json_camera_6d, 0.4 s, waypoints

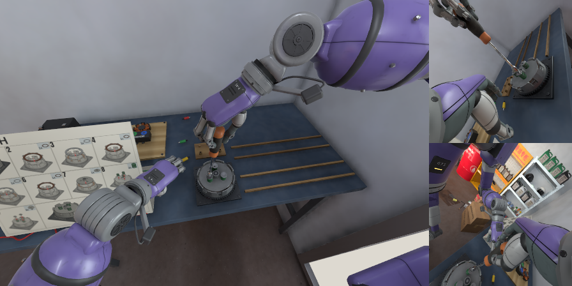R 8 -9 366, -14 57 81, -91 25 -34, 18, tips 20 31 123, 24 62 125, 4 67 125, -10 43 56. L -135 117 497, -8 31 95, -58 76 -30, 70, tips 15 -4 125, 21 -89 125, 4 -89 125, -12 -90 122. Base. Camera 539, 0 -68 -74
{"right": {"position": [0.008, -0.009, 0.366], "rotation": [0.392, 0.782, -0.484, -0.909, 0.248, -0.335], "gripper": 0.018, "thumb": [0.020, 0.031, 0.123], "index": [0.024, 0.062, 0.125], "middle": [0.004, 0.067, 0.125], "ring": [-0.010, 0.043, 0.056]}, "left": {"position": [-0.135, 0.117, 0.497], "rotation": [0.810, 0.572, -0.125, -0.581, 0.757, -0.299], "gripper": 0.070, "thumb": [0.015, -0.004, 0.125], "index": [0.021, -0.089, 0.125], "middle": [0.004, -0.089, 0.125], "ring": [-0.012, -0.090, 0.122]}, "base": [0.000, 0.000, 0.000]}

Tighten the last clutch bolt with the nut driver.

{"right": {"position": [-0.001, -0.010, 0.369], "rotation": [-0.232, 0.785, -0.574, -0.969, -0.239, 0.066], "gripper": 0.003, "thumb": [0.020, 0.058, 0.112], "index": [0.022, 0.050, 0.120], "middle": [0.005, 0.049, 0.117], "ring": [-0.010, 0.043, 0.056]}, "left": {"position": [-0.135, 0.116, 0.497], "rotation": [0.810, 0.573, -0.124, -0.581, 0.757, -0.299], "gripper": 0.070, "thumb": [0.015, -0.005, 0.125], "index": [0.021, -0.090, 0.125], "middle": [0.004, -0.090, 0.125], "ring": [-0.012, -0.090, 0.122]}, "base": [0.001, 0.000, 0.000]}
